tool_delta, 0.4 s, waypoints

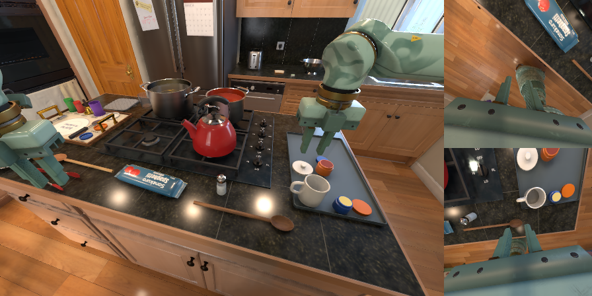R 225 259 319, 1 100 0, 98 -1 -17, 28. L -346 258 218, 0 100 -1, 98 0 18, 28. Base. Head -10 39. Camera 508, 0 63 78, 100 0 0

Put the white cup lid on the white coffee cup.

R500500500 L500500500 B487464512
